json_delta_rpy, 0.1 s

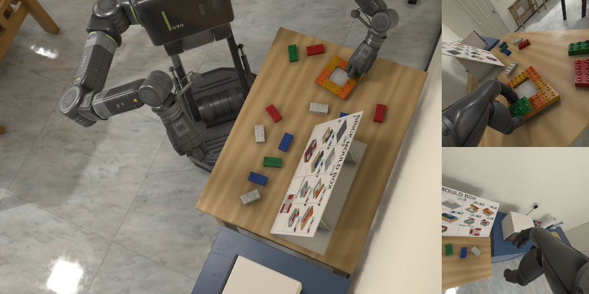R 507 -83 448, 0 0 -100, 97 26 0, 54, tips 15 12 124, 23 81 125, 6 81 125, -10 40 66, -22 39 59. L 250 507 42, -1 -4 -100, -57 82 -3, 25, tips 15 -26 124, 23 -66 125, 7 -66 124, -10 -43 56, -22 -41 51. Base. Camera 1061 42 1801, -36 -4 -93, 27 95 -15

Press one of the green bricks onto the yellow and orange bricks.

{"right": {"grip": 0.56}, "left": {"position": {"x": 0.3, "y": 1.0, "z": -0.3}, "rotation": {"roll": -0.6, "pitch": 0.6, "yaw": 0.0}, "grip": 0.11}}
